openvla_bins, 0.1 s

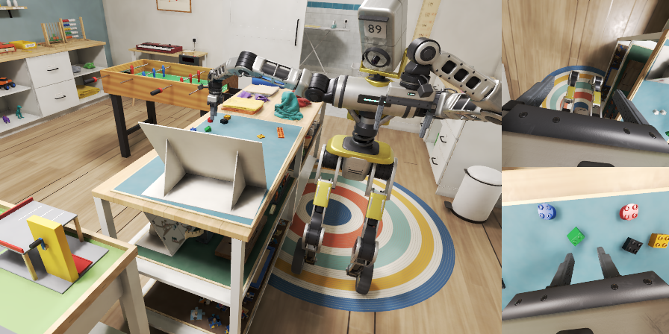R -194 -268 1613, -12 84 52, 18 -50 85, 44. L 419 -108 875, -5 87 50, -94 -21 27, 110. Base. Camera 667, 5 -87 -50

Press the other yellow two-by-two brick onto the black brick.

135 119 146 128 135 137 101 128 128 128 128 128 128 255 128 128 128
